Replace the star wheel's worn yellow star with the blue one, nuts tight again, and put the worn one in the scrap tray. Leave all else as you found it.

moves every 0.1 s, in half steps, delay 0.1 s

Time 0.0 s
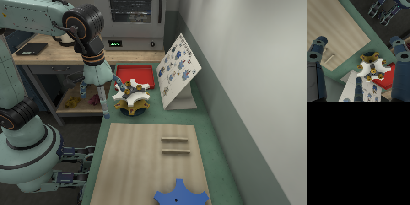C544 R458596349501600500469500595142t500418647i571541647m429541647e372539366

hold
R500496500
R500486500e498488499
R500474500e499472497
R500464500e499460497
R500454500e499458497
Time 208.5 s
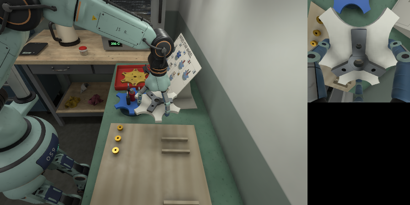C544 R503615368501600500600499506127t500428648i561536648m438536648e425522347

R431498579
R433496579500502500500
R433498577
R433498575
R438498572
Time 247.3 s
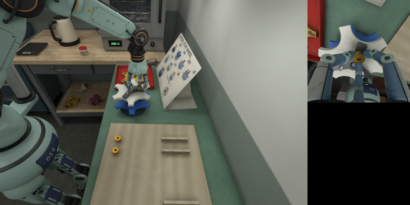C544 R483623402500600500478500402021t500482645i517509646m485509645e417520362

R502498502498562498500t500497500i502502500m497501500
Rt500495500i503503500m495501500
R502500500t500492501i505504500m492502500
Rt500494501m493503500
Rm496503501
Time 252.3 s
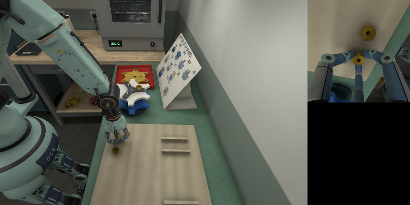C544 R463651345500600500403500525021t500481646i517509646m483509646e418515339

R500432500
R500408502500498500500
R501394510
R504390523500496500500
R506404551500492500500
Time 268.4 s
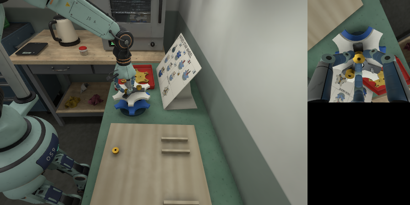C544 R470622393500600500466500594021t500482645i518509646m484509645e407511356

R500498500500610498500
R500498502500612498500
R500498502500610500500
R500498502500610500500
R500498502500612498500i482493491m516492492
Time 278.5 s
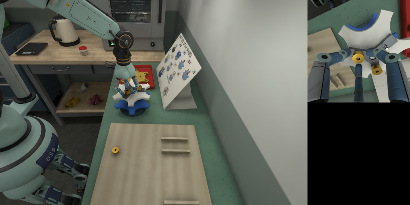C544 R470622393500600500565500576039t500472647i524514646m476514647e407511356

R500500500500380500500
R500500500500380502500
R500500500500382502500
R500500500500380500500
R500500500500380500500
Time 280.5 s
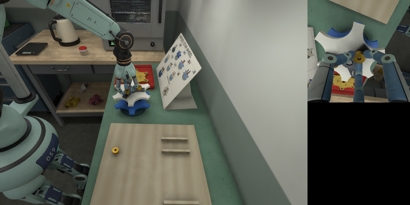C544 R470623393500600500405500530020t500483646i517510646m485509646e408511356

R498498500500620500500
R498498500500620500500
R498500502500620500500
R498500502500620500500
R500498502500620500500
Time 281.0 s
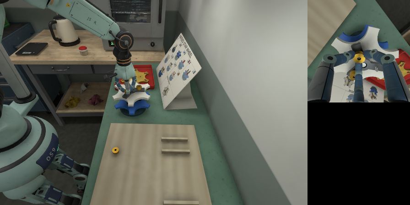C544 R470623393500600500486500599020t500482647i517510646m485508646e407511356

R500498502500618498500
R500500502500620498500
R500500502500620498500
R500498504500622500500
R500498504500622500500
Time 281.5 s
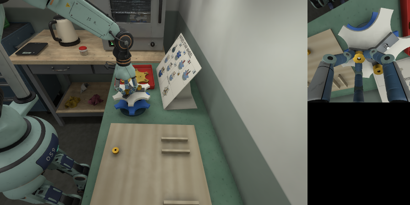C544 R470623393500600500583500556020t500482647i517510646m485508646e407511356

R502500504500622498500
R502500504500620498500
R502498502500620498500i474482481m527486481
R502500502500622498500
R502500502500622498500
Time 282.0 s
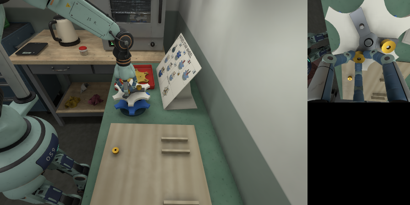C544 R470623393500600500587500450020t500482647i516510646m485508646e408511356

R504498502500620498500
R504498502500620498500
R504498502500620498500t500518490i480485487m521488487
R504498500500616498500t500506498i493495497m508496497
R504498500500604500500t500499500i501501500m499500500
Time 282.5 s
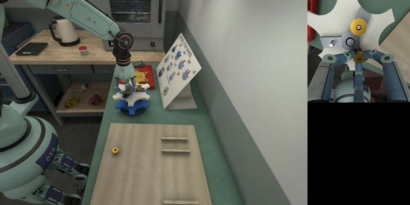C544 R470623393500600500492500400020t500482646i517510646m485509646e407511356

R502498500500564500500t500497500i502502500m497501500
R502500500500524500500t500495499i503503499m496501499
Rt500491499i507505499m492503499
Rt500493500i505503500m492504499
Rm495503500
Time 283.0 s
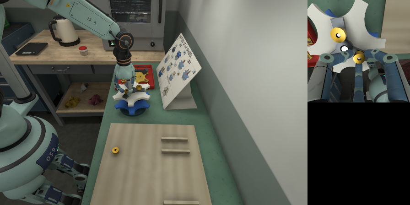C544 R470623393500600500445500417031t500476646i521513646m480512646e408511356

R500496500500492500500
R500482498500458500500m500500501
R500464498500420500500
R499456494500396500500
R498458484500390500500t500499500i501500501
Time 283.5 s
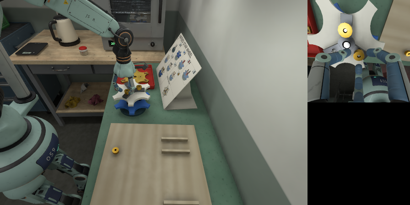C544 R470619393500600500473500404040t500472647i524514646m475514647e406510355

R496472459500390500500
R493486433500392502500
R492494411500392502500
R491498400500390500500
R490500394500388500500
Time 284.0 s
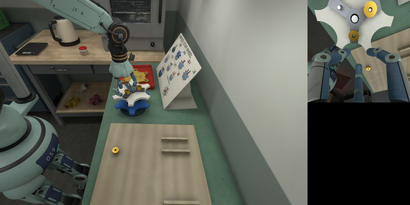C544 R469612380500600501568500426042t500471647i525514647m475514647e400506348

R489500396498388502500
R489502398498386502500
R489506404498386502500
R491514415498386500500
R492522427500386500500
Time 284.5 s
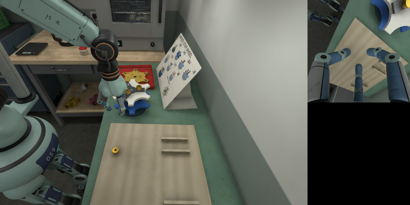C544 R466613352500600501598500522042t500471647i525514647m475514647e393502338

R495528437500386502500
R496536447498386502500
R497542457498384500500
R496548465500386500500
R497552472500386500500
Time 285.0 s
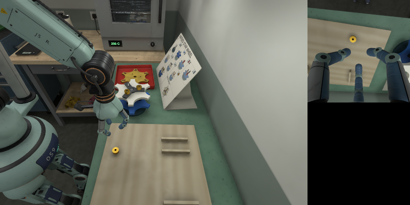C544 R464621335500600501528499596042t500471647i525514647m475514647e396503334

R498556480500386500500
R498562486500386498500
R499564492500386498500
R500560496498398500500
R500552498498416500500
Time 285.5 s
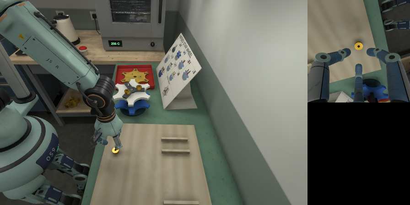C544 R463637330500600501430499571042t500471647i525514647m475514647e407508332

R500532500500448498500
hold
hold
hold
R500514500500500500500
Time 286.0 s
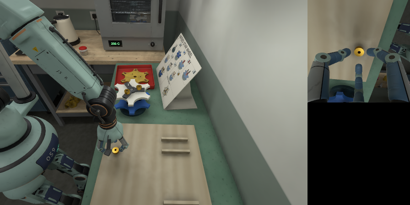C544 R463644330500600500407500538042t500471647i525514647m475514647e412511332

R500528502
R500530502
R500526500
R500524500
R500522500t500506500i494497500m505497500
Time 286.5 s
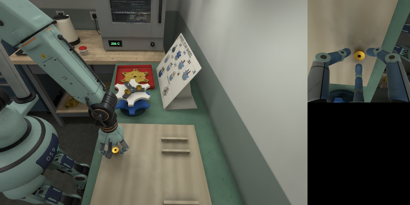C544 R464650330500600500407500538042t500471647i525514647m475514647e416514332

R500514500t500512500i489494500m511494500
Rt500512500
Rt500503499i494497498m505497498
Rt500506496i489493494m511494494
Rt500512494i483490490m517490490
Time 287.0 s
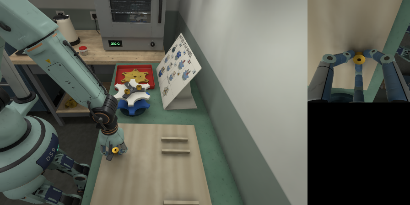C544 R463653330500600500407500538024t500481647i518510648m482510647e418515332

Rt500513494i482491490
R500496500
R500490500
R500474500m517492491
R500458500
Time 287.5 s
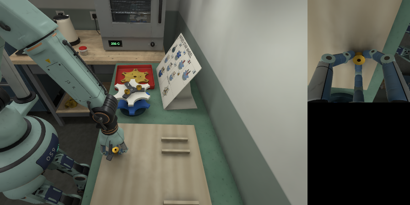C544 R463652330501600500407500538021t500482645i517509646m483509646e417515332

R500430502
R499406506
R500392518500496500500
R502392536500492502500
R505406565500488502500
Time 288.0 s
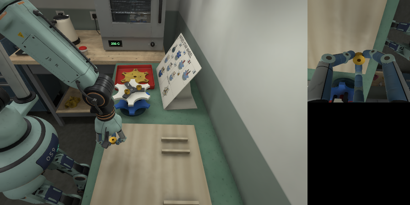C544 R463632332501600500407501537021t500482645i517509646m484509646e403506333

R508426587500482502500
R508452606500478502500
R509476616502478500500
R509492622502476500500
R510498624502474500500
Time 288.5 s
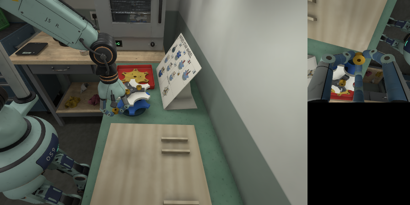C544 R465614356501600499402501521021t500482645i517509646m484509646e394503340

R509502620502476500500
R509502620502476500500
R510502624502476500500
R511502622502476500500
R508502608502478500500
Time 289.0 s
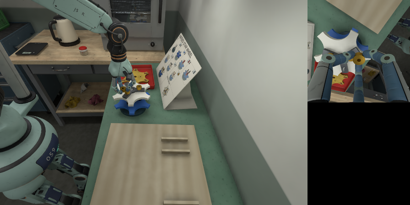C544 R468614389500600499400500498021t500482645i517509646m484509646e402507352

R506504589502482500500
R503510561502488500500
R502516532502494500500
R500520514
R502520504
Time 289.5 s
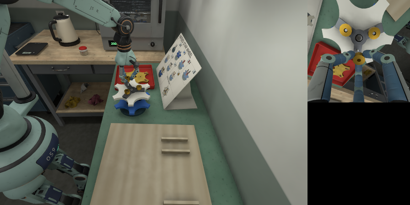C544 R469616409500600500401500484021t500482645i517509646m484509646e407513362

R500512502
R500504500
hold
hold
R500504500
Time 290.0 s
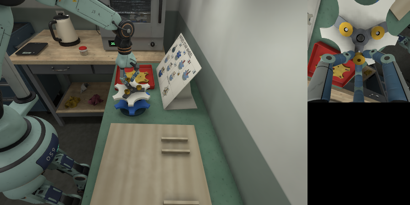C544 R469619410500600500401500484021t500482645i517509646m484509646e408514363

R500510500
R500512500
R500510500
R500506500
hold
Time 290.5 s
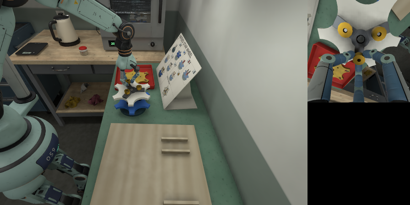C544 R469621410500600500401500484021t500482645i517509646m484509646e409515364

hold
R500504500
R500510500500504500500t500512494i481492490m518491490
R500510500500528500500
R500506500500558500500
R500502500500586498500
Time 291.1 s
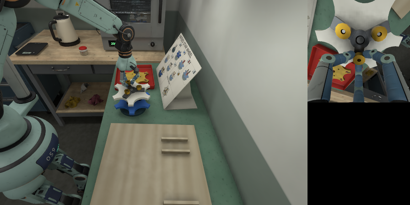C544 R469623410500600500400500493021t500482645i517509646m484509646e409515364

R500502500500606498500
R500502500500612500500
R500502500500614500500
R500502502500614500500
R500502502500616500500
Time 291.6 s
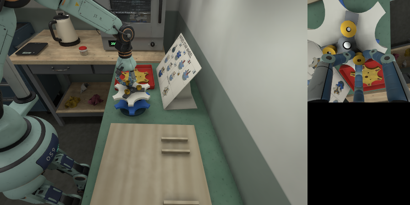C544 R469623410500600500435500576021t500482645i517509646m484509646e409515364

R500502502500616500500
R500502502500616500500
R500502502500616500500
R500502502500614498500
R500502502500614498500
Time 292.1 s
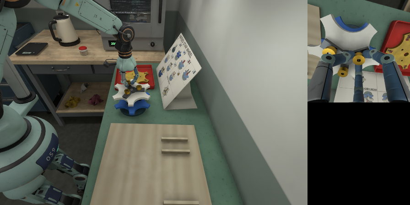C544 R469623410500600500537500593021t500482645i517509646m484509646e410515364

R502502502500614500500
R502502502500616500500
R502502502500616500500
R502502502500614498500
R502502502500616498500
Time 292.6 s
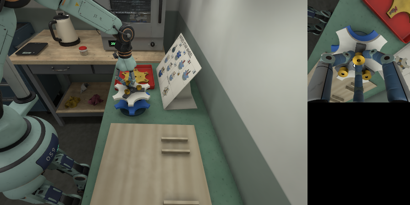C544 R469623410500600500599500513021t500482645i517509646m484509646e410515364

R502502502500614500500
R502502500500614500500
R502502500500616498500
R502502500500616498500
R502502500500614500500
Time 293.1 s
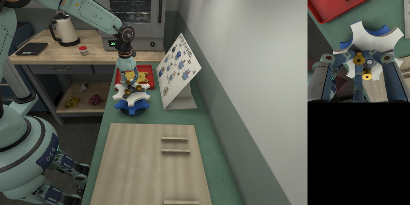C544 R469623410500600500558500419021t500482645i517509646m483509646e410515364

R502502500500614500500t500509496i485494493m514493493
R502502500500612498500t500503499i495498498m505498498
R500502500500600498500t500499500i501500500m499500500
R500502500500562500500t500497500i503501500m498501500
R502502500500522500500t500495500i504503500m496502500
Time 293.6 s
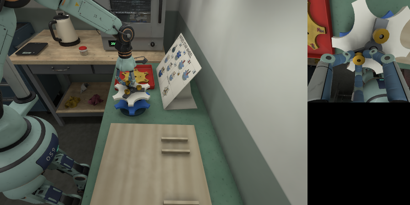C544 R469623410500600500461500408023t500481646i518509646m483510646e409515364

Rt500492500i506505500m494504500
Rt500494501m494504500
Rm496502501
R500500500500492500500
R500500500500450500500
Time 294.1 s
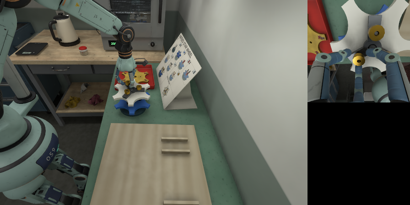C544 R469623410500600500452500412039t500472646i524514646m476514646e410515364

R500498500500406500500m501500500
R500498500500384502500
R500498500500382502500
R500500500500380500500
R498498500500380500500
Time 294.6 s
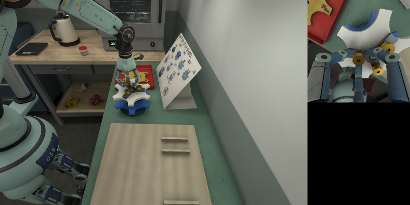C544 R469623410500600500530500405040t500472646i525514646m476514647e410515364

R498498500500380500500
R500498500500380502500
R502500500500380502500
R502500500500380500500
R500498500500380500500
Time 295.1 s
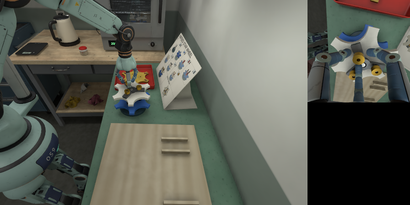C544 R469623410500600500599500486040t500472646i525514646m476514647e409515364

R498498500500380502500
R500498500500380502500
R500500500500382500500
R500500500500382500500
R500498500500380502500
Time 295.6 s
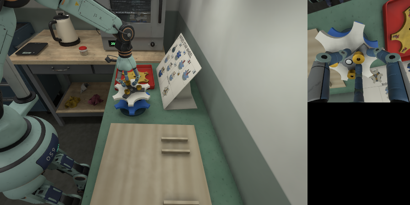C544 R469622410500600500557500582040t500472646i525514646m476514647e409515364

R500498500500380502500
R500500500500380500500
R500500500500380500500
R500498500500380500500
R500498500500380500500
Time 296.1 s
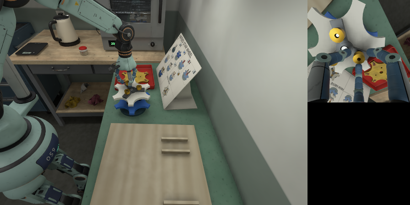C544 R469622410500600500450500587040t500472646i525514646m476514647e409515364

R500498500500378500500
R500498500500380500500
R500500500500388500500t500505500i496498500m506497499
R500500500500432500500t500512500i490495500m511494499
R500500500500476500500t500512500i490494500m510494500
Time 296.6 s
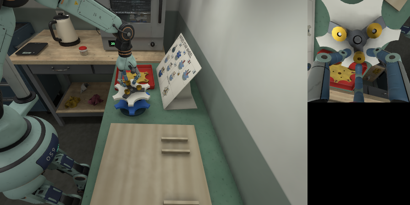C544 R469622410500600500400500495038t500473646i524514646m477513647e409515364

Rt500505500i492495500m504498500
Ri499499499
Rt500507497i492495496m509494495
Rt500513494i486492492m516490491
Rt500516492i482489489m520488488
R500500500500508500500
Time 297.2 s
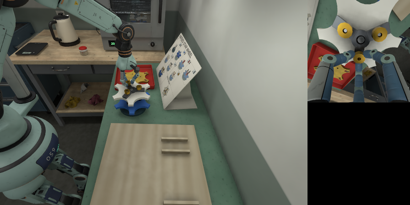C544 R469622410500600500401500484022t500482647i517510646m484510647e409515364

R500500500500546500500
R500500500500588500500m518488489
R500500500500608500500i482491490
R500498500500612500500
R500498500500612500500
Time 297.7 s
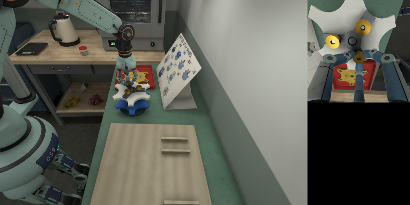C544 R469622410500600500412500547021t500482647i517509646m485511646e409515364

R500500502500612500500
R500500502500612500500
R500500502500612500500i481492490m516486489
R500500502500610500500
R500500502500612500500
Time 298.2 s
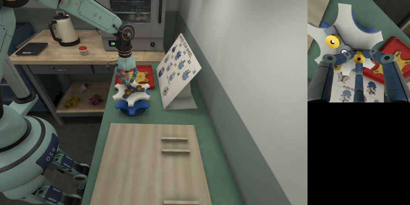C544 R469622409500600500495500600021t500482647i517509646m484510646e409515364

R500500502500612500500
R500500502500612498500
R502498502500610498500
R502498502500612500500i483493491m517488490
R502500500500612500500
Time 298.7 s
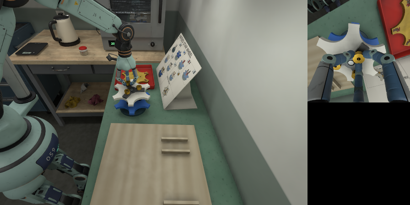C544 R469622410500600500577500563021t500481647i516509646m484509646e409515364

R502500500500612498500
R502498500500610498500
R502498500500612498500
R502500500500612498500
R502500500500612498500
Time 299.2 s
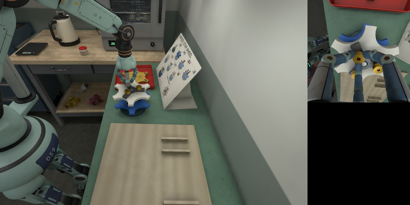C544 R469622410500600500589500455021t500481647i516510646m483509646e409515364

R502500500500610500500
R502500500500610500500
R500500500500612498500t500516492i484491491m518488489
R500500500500610498500t500512495i488493494m514491493
R500498500500608498500t500504498i496497498m505497498
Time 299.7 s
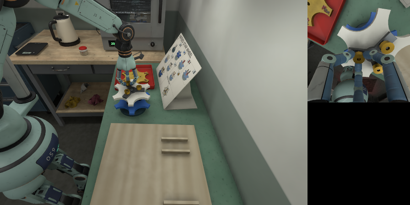C544 R469622410500600500506500400021t500482646i516511646m483509646e409515364

R500498500500596500500t500499500i501500500m499500500
R500498500500560500500t500497500i502502500m497501500
Rt500495500i503503500m496502500
R500500500500504500500t500491500i507504500m493504500
Rt500494500i506502500m495503500
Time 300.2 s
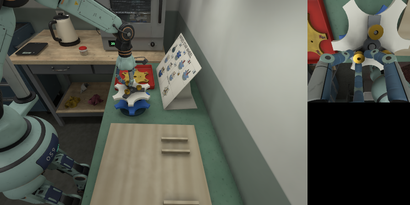C544 R469622410500600500452500412030t500477647i519512646m479511647e409515364

Rm497502500
R500500500498490500500
R500500500500450500500
R500500500500406500500
R500500500500384500500
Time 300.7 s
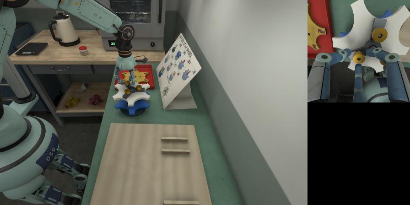C544 R469622410500600500475500403039t500472647i524514646m475514647e409515364

R500500500500380502500
R500500500500380502500
R500500500500382500500
R500500500500380500500
R500500500500380502500
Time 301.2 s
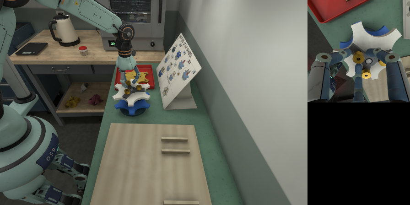C544 R469622410500600500576500435039t500472647i524514646m475514647e409515364

R500500500500380502500
R500500500500380502500
R500500500500380500500
R500500500500380500500
R500500500500380502500
